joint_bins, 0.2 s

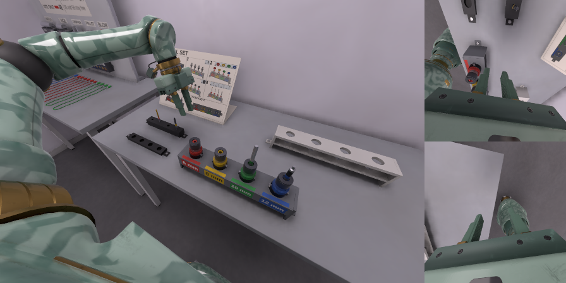R joints 115 94 -80 131 -128 140 53, 314 -403 1053, 0 0 -100, -92 -40 0, 55. L joints 124 63 -107 96 -94 104 -101, 487 316 1039, -5 -32 -95, 99 -17 0, 26. Torso joints 275. Base. Head 28 46. Camera 163 38 1311, 61 33 -72, 48 -88 0

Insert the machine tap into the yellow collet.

128 128 128 128 128 128 128 128 136 126 106 117 107 127 114 60 128 128 128 128 128 128
